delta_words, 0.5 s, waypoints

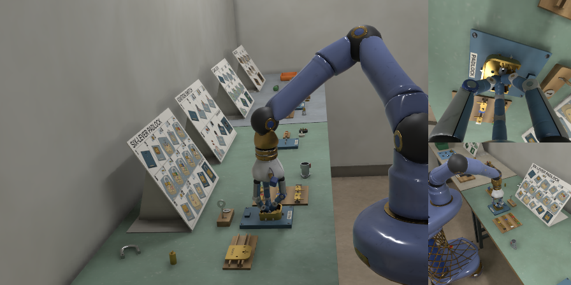R 95 580 1374, -2 100 8, -90 -5 42, 0, tips 0 -7 146, 9 6 146, -6 3 146. Base. Camera 617, -3 27 96, 99 10 0

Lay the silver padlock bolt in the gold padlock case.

R right 1 down 4 cw 1 close 1t500502499i495498498m504500498 B500500500
